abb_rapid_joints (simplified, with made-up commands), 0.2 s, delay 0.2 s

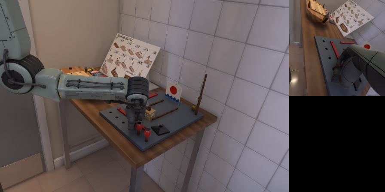R joints 20 1 91 37 -87 -83, 481 -14 873, 0 0 -100, 46 89 0, 5, tips 22 39 129, 24 73 131, 8 52 89, -13 49 79. Torso joints 820. Base. Camera 230 -644 1372, 38 80 -46, 92 -37 10
MoveAbsJ [19.9,0.9,91.2,36.6,-87.4,-83.0], v10, fine, tool0;
g_MoveTo 4.9;
Set_thumb [22.4,38.6,128.7];
Set_index [23.9,73.0,131.2];
Set_middle [7.7,52.3,89.4];
Set_ring [-13.3,48.5,79.5];
Set_torso [819.7];
Set_base [0.0,0.0,0.0];

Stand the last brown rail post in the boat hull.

g_MoveTo 0.0;
Set_thumb [22.8,40.4,128.7];
Set_index [25.0,66.3,130.8];
Set_middle [7.4,52.1,89.1];
Set_ring [-13.3,48.5,78.9];
Set_base [0.1,0.0,0.0];
